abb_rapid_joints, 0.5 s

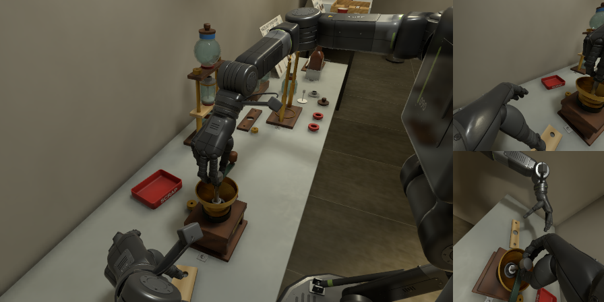R joints 86 22 -98 93 87 -44 -3, 456 50 210, 0 -1 -100, 29 96 -1, 20, tips 15 28 124, 24 63 125, 6 64 125, -10 40 61, -21 40 55. L joints 25 39 -13 83 84 -62 -13, 518 253 162, -5 -56 -83, -92 34 -17, 96, tips 15 12 123, 21 -106 124, 4 -106 125, -13 -107 122, -28 -104 102. Torso joints 327. Base. Camera 311 547 650, 20 -79 -58, -97 -26 2
T_ROB_R: MoveAbsJ [86.0,22.5,-97.7,92.7,86.8,-44.0,-3.2], vmax, fine, tool0;
T_ROB_R: g_MoveTo 20.2;
T_ROB_R: Set_thumb [15.0,28.2,123.8];
T_ROB_R: Set_index [24.4,62.9,124.8];
T_ROB_R: Set_middle [5.8,63.8,125.1];
T_ROB_R: Set_ring [-9.7,39.9,60.7];
T_ROB_R: Set_little [-20.9,39.7,55.0];
T_ROB_L: MoveAbsJ [24.6,38.7,-12.6,83.2,83.9,-62.2,-13.4], vmax, fine, tool0;
T_ROB_L: g_MoveTo 96.0;
T_ROB_L: Set_thumb [15.0,12.0,123.1];
T_ROB_L: Set_index [21.1,-105.6,124.2];
T_ROB_L: Set_middle [4.0,-106.2,125.3];
T_ROB_L: Set_ring [-12.6,-106.9,121.5];
T_ROB_L: Set_little [-28.1,-104.4,102.2];
Set_torso [327.3];
Set_base [0.0,0.0,0.0];

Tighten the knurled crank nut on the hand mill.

T_ROB_R: MoveAbsJ [86.8,19.0,-100.2,103.3,49.6,-61.4,66.8], vmax, fine, tool0;
T_ROB_R: g_MoveTo 5.8;
T_ROB_R: Set_thumb [16.0,35.2,121.8];
T_ROB_R: Set_index [23.4,58.9,123.8];
T_ROB_R: Set_middle [5.8,59.8,123.1];
T_ROB_R: Set_ring [-9.7,40.8,56.9];
T_ROB_R: Set_little [-21.1,40.5,52.4];
T_ROB_L: MoveAbsJ [24.5,38.5,-12.7,82.9,83.8,-62.1,-13.7], vmax, fine, tool0;
Set_torso [329.9];
